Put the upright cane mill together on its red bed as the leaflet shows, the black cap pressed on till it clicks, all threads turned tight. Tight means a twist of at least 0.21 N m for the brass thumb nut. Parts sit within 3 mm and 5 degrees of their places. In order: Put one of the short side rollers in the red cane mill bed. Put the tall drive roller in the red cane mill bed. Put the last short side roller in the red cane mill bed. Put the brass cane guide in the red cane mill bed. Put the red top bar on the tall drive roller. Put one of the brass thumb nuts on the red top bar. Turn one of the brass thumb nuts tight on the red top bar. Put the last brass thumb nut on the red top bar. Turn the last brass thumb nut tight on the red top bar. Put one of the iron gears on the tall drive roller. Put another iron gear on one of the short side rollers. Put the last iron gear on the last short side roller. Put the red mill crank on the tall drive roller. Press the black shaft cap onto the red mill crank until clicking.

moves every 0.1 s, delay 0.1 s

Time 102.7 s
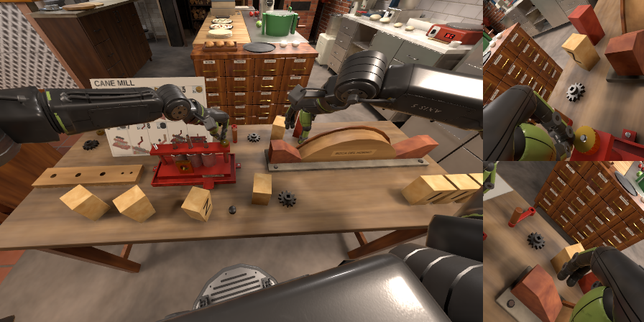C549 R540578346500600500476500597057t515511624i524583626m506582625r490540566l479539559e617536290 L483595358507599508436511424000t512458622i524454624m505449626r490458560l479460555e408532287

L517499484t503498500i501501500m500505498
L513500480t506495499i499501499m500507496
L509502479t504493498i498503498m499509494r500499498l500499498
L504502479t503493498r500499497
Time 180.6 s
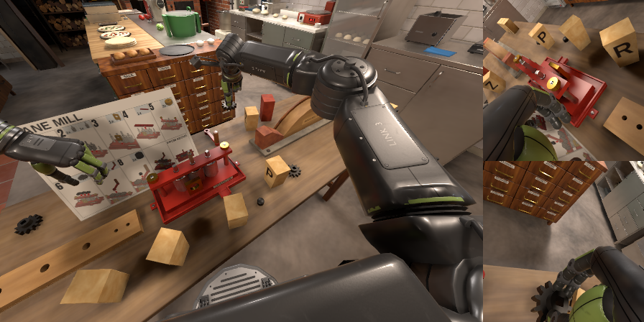C549 R486580400500600500491500600020t515528624i524563625m506563625r490543556l478542551e547533324 L398585305500600500402500479044t515483624i523424625m506424625r490460566l479461559e368553232

R487481459500484500500 L452499487500485501500
R484491453499483500500 L452499488500486500500
R482497449499483500500 L452499488500486500500
R482499449500483500500 L452498487500485501500
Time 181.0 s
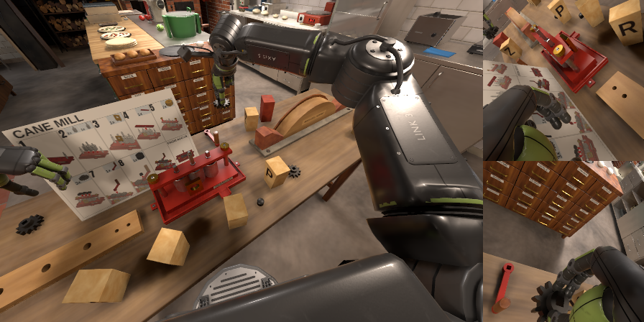C549 R480572383501600501470500595020t515528624i524563625m506563625r490543556l478542551e556527323 L377586300500600500410500457044t515483624i523424625m506424625r490460566l479461559e367552222

R482499448500483500500 L452498487500485501500
R482499448499484501500 L452499487500485501500
R482499448499484501500 L452501487500485501500
R482499449499483500500 L453503487499485501500
